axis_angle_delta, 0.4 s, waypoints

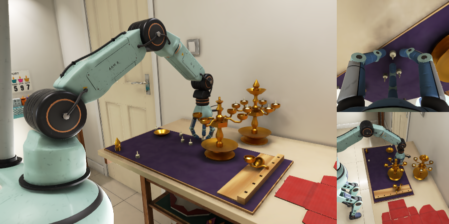R 581 -78 37, 0 0 -100, -94 -35 0, 36, tips 0 -26 146, 22 13 146, -23 13 146. Base. Camera -299 -571 418, 76 60 -25, 60 -79 -6

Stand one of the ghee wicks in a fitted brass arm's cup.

position: 0.0 0.0 0.0; rotation: 0.01 0.99 -0.11 0.1; gripper: 2.5; thumb: 0.0 0.6 0.0; index: -0.6 -0.4 0.0; middle: 0.5 -0.3 0.0
base: -0.1 0.0 0.0
